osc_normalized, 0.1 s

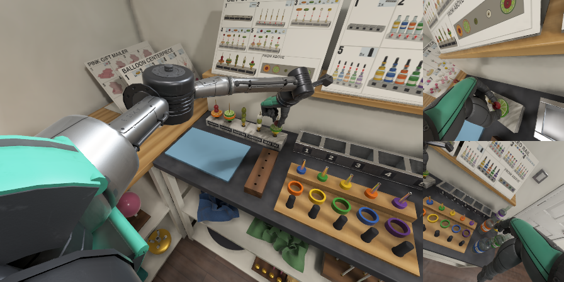R 441 -176 281, 0 0 -100, 100 0 0, 96, tips 15 -12 123, 21 106 124, 4 106 125, -13 107 122, -28 104 102. L 680 263 105, 6 -4 -100, -53 -85 0, 8, tips 15 -30 124, 16 -62 126, 6 -44 68, -10 -41 61, -22 -40 55. Base. Head 41 35. Camera 125 58 515, 53 53 -66, 65 -76 -9

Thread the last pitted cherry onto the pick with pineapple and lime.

[0.000, 0.000, 0.000, 0.000, 0.000, 0.000, -1.00, 0.000, 0.000, 0.000, 0.000, 0.000, 0.000, 0.000, 0.000, 0.000, 0.000, 0.000, 0.000, 0.000, 0.000, 0.000, 0.000, 0.000, -0.010, 0.000, 0.000, 0.000, 0.82, 0.003, 0.007, 0.000, 0.000, -0.013, 0.001, 0.000, 0.000, 0.000, 0.000, 0.000, 0.000, 0.000, 0.000, 0.000, 0.000, 0.000, 0.000, 0.000, 0.000]
